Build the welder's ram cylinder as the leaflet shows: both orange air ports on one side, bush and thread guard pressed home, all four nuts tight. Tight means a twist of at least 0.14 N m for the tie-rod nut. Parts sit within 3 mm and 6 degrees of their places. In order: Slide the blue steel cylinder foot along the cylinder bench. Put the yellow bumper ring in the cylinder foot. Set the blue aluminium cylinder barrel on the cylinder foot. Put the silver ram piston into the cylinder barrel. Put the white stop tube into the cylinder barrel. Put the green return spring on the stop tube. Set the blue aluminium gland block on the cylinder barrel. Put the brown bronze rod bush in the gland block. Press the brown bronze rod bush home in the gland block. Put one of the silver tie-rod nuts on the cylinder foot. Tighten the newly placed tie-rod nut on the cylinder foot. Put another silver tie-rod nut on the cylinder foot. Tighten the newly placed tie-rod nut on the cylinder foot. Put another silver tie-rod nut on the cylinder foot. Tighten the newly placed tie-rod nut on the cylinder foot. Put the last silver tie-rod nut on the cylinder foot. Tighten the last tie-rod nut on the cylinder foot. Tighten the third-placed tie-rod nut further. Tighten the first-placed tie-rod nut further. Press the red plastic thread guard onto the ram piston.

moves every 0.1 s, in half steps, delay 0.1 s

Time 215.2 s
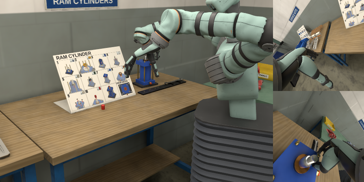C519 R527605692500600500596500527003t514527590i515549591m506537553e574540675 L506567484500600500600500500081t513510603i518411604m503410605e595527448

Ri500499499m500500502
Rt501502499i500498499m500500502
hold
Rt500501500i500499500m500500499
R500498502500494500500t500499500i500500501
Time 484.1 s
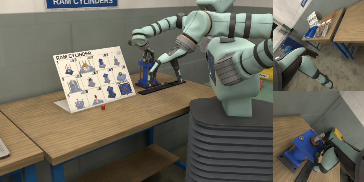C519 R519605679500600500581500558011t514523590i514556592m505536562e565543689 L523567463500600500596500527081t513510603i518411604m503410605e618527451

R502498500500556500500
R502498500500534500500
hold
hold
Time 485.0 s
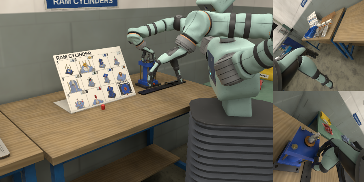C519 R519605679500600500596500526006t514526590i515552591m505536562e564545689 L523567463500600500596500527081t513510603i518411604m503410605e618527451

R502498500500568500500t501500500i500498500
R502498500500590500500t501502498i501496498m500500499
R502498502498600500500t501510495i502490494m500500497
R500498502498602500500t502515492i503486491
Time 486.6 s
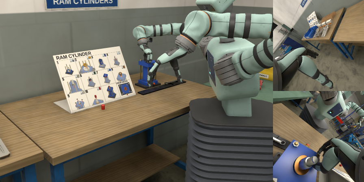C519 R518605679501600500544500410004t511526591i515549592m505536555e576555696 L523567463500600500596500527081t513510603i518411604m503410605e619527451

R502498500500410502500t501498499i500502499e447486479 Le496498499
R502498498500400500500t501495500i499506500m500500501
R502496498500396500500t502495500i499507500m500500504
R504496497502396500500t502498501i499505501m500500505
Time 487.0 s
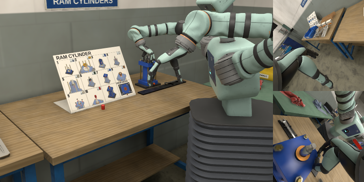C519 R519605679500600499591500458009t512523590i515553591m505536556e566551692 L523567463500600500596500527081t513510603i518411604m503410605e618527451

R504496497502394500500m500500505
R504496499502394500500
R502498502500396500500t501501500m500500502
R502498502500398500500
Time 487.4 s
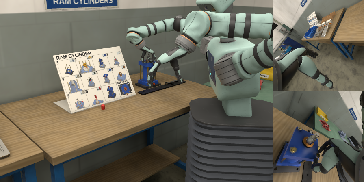C519 R519605679500600500593500536012t513522591i514556591m505536561e565544689 L523567463500600500596500527081t513510603i518411604m503410605e618527451

R502498502500406500500i500501501
R502498502500420500500
R502498500500454500500
R502498500
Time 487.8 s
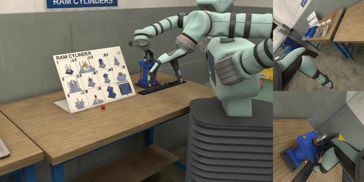C519 R519605679500600500552500585011t514522591i514557592m505536562e570541690 L523567463500600500596500527081t513510603i518411604m503410605e618527451

hold
hold
R502498502500500502500
R502498502500504502500
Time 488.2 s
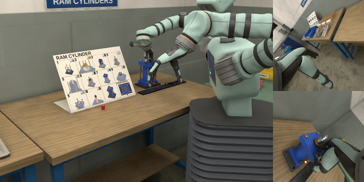C519 R519605679500600500550500587011t514522591i514557592m505536562e570541691 L523567463500600500596500527081t513510603i518411604m503410605e618527451

R502498502500524500500
R502498502500544500500i499500500
R502498500500558500500
R502498498500564500500
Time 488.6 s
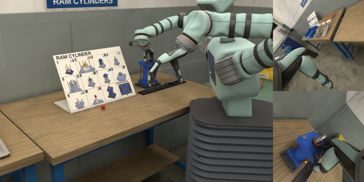C519 R519605679500600500569500573011t514522591i514557592m505536562e567542689 L523567463500600500596500527081t513510603i518411604m503410605e618527451

R502498498500562500500
R502498500500554500500
R502498500500530500500
R502498500500510500500
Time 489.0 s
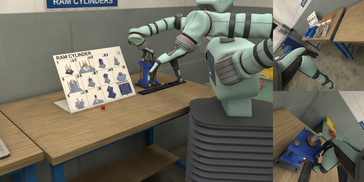C519 R519605679500600500593500537011t514522591i514557592m505536562e564544689 L523567463500600500596500527081t513510603i518411604m503410605e618527451

hold
hold
Rt501505500i501495500
hold
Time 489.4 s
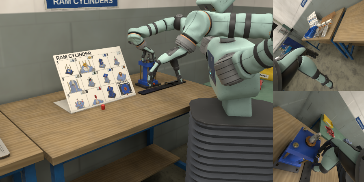C519 R519605679500600500594500535010t514523591i514556592m505536562e564544689 L523567463500600500596500527081t513510603i518411604m503410605e618527451

Ri501495500
R502498500500506500500t500502500i500496500
R502498500500532500500t500499499i500498499
R502498500500560500500t500505496i501493496m500500499
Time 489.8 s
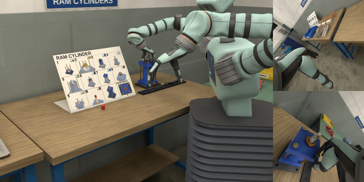C519 R519605679500600500597500525004t515526591i515551592m505536562e564545689 L523567463500600500596500527081t513510603i518411604m503410605e618527451

R502498500500578502500t502512493i503487492m500500497
R500498500500586502500t502517491i503485490
R500496502498590500500t502514493i503487492m500500497
R502496502498590500500t502515493i503486492m500500497
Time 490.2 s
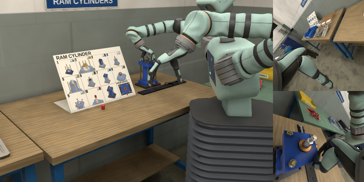C519 R518605679500600500593500463001t514529589i516548590m505536559e566551692 L523567463500600500596500527081t513510603i518411604m503410605e618527451

R502496502500590500500t502513494i502487493
R502496502500588500500t502511495i502489495m500500497
R502496500500582502500t503510495i502490495
R502496500500572502500t503508496i501492496m500500498
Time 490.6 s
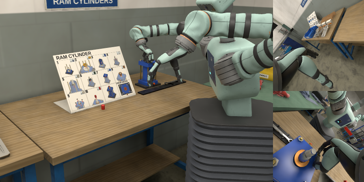C519 R518605679501600501550500414001t513529590i518548591m505536555e575555696 L523567463500600500596500527081t513510603i518411604m503410605e618527451

R502496500498544502500t503506497i499493497m500500498
R504496499t503505498i497495497m500501498
Rt503504498i498496498
R502498500500500500500t502504498i500497498
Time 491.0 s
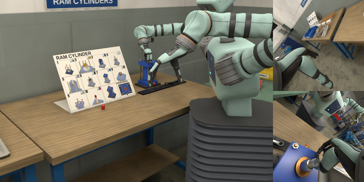C519 R518605679500600500533500405003t515527590i515548591m505537553e579555697 L523567463500600500596500527081t513510603i518411604m503410605e618527451

Rt502503499m500501499
Rt501503499i500498499
Rt500501500i500499500
R504496501500492500500t500499500i500500501m500499501
R504498499500464500500i500501500
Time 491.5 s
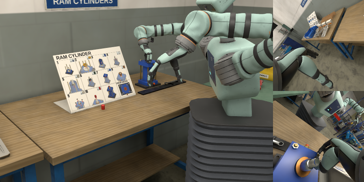C519 R518605679500600500533500406004t515527590i515549591m505538552e579555697 L523567463500600500596500527081t513510603i518411604m503410605e618527451

R502498500500432502500t500498500i500501500
R502498500500412500500t500497500i500502499
R502498498502402500500t499495500i499506499m500500501
R502498498502398500500t499497500i499506499m500500505
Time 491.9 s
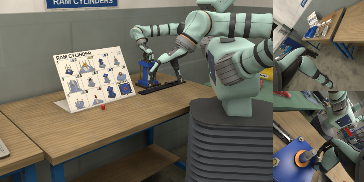C519 R518605679500600500577500436007t515524590i515551591m505537553e569554694 L523567463500600500596500527081t513510603i518411604m503410605e618527451

R504496497500396500500i499506500
R504496497500396500500i499503501m500500505
R504496499502396500500i500500501m500500505
R504496501502396500500
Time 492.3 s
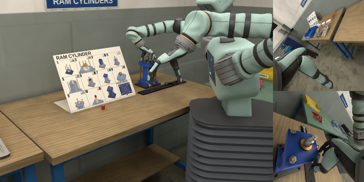C519 R519605679499600499600501509012t514522590i514557591m505537559e564546690 L523567463500600500596500527081t513510603i518411604m503410605e618527451

R504498501502398500500
R502498500500406500500
R502498500500420500500
R502498502500454500500
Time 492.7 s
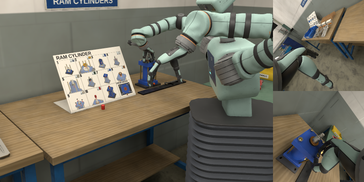C519 R519605679500600500566500575012t514522590i514556591m505537562e569542690 L523567463500600500596500527081t513510603i518411604m503410605e618527451

R502498502500486500500
R502498500500498500500
hold
Rt500502500i500497500
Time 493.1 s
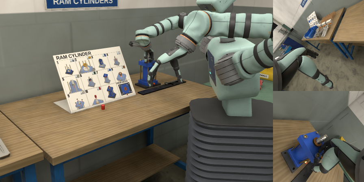C519 R519605679500600500556500583012t514522590i514556591m505537562e570542691 L523567463500600500596500527081t513510603i518411604m503410605e618527451

R502498500500504500500t501505500i501495500
hold
R502498500500504500500i501495500
R502498500500508500500i500497500
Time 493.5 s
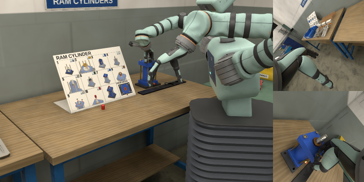C519 R519605679500600500558500582005t515526590i515552591m505537562e569542690 L523567463500600500596500527081t513510603i518411604m503410605e618527451

R502496500500536500500t500502500
R502496500500568500500t500504498i500494497m500500499
R500498500500588500500t501511494i502488493m500500497
R500498500500596502500t502516491i503485490
